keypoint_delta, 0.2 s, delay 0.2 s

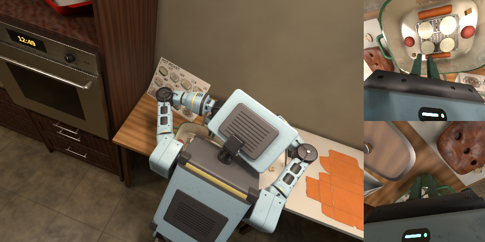R 529 1066 806, -17 99 3, 58 12 -80, 15. L 341 1043 761, 6 99 -12, -73 12 67, 15. Base. Camera 2081, 12 77 63, 99 -15 0

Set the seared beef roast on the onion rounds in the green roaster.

R579527516530507488553499516 L591513446518500486524495496 B500500500
